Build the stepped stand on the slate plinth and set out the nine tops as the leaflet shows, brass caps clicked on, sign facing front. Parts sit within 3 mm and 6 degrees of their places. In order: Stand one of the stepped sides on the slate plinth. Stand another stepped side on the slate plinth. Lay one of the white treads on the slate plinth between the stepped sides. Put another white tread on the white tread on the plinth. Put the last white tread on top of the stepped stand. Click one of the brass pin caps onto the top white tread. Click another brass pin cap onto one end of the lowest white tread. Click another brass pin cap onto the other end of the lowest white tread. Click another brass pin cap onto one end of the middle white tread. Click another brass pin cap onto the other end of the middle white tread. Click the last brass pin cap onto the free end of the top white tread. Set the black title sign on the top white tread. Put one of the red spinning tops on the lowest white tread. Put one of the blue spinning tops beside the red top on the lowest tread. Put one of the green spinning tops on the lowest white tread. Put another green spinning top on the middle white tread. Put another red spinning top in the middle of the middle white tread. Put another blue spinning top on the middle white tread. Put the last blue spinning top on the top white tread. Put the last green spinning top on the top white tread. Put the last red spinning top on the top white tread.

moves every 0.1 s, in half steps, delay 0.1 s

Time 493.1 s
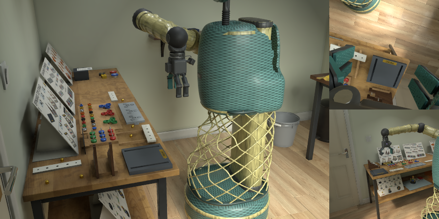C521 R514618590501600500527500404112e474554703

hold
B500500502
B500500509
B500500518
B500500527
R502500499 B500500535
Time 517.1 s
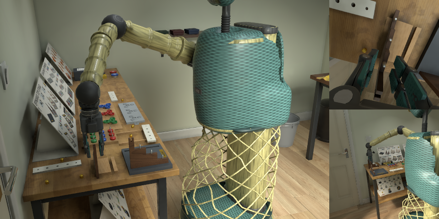C521 R432660540501600500596499527036e441558651

R502512501
hold
hold
R500500500500500500464
hold
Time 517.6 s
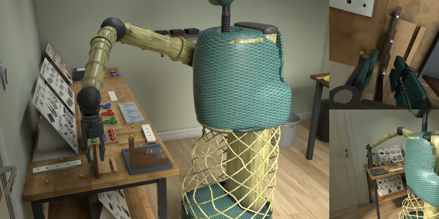C521 R432663540501600500596499527035e441559651

hold
hold
R500498500
R500486500
R500470500
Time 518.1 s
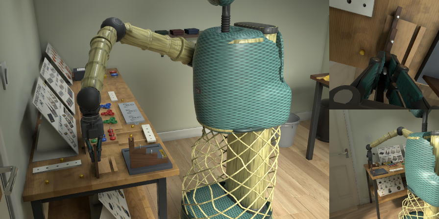C521 R432663540501600500596499527010e441558651

R503446503500504500500
R506428508500508500500e507462521
R512436516500516500500
R519458522500524500500
R522480527501530498500
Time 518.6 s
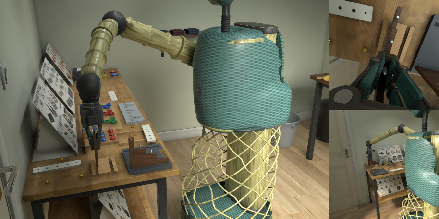C521 R434648542500600499598500518010e444548656

R525492530501534498500
R526498534500536500500
R526498534500536500500e511466520
R528498533500536500500e512470518
R526500532502536499500
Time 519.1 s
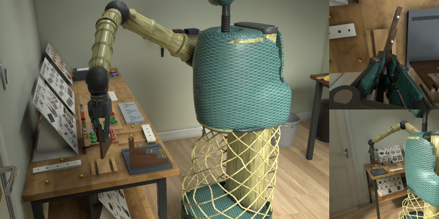C521 R441647551500600499599500485010e447538661

R526498532501536498500
R526498532500536500500
R526498532500536500500
R526498532501536498500e519468514
R526498532502536499500e519468514
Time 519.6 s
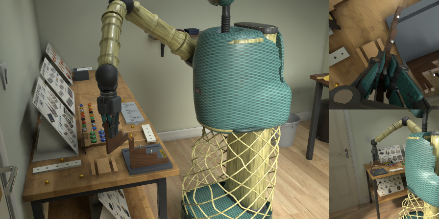C521 R448647560500600499588499452010e453528665

R526498532502536501500e524466511
R526498532500536500500
R526498532500536500500
R526498532501534498500
R526498532501536498500
